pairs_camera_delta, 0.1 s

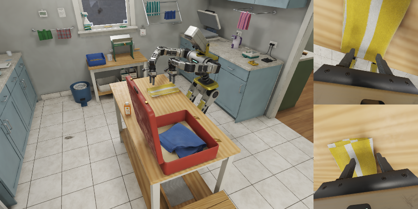R -48 -217 1921, -3 92 39, -40 -37 84, 62. L 156 -234 1945, 2 91 41, -39 -37 84, 63. Base. Camera 1818, -1 -83 -56

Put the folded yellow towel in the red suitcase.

R: position x=-3 y=-6 z=+9 rotation rx=+0.0 ry=+0.8 rz=+0.5 | L: position x=-2 y=-4 z=+5 rotation rx=+0.0 ry=+0.7 rz=+0.8 | base forward=+0 left=+0 turn_left=+0.7
